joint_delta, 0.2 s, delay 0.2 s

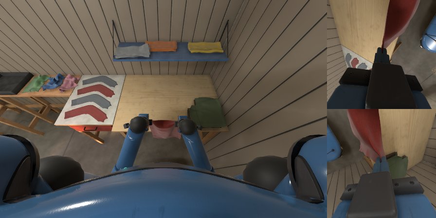R joints -26 -13 136 -13 -96 -68, 406 -110 199, 50 0 -87, 87 0 50, 4. L joints -26 -11 139 -13 -100 -69, 407 109 221, 50 0 -87, -87 0 -50, 3. Torso joints 727. Base. Head 0 58. Camera 99 0 859, 53 0 -85, 0 -100 0

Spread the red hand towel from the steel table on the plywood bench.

R502503497502500497498 L502503497502500500498 B505500500
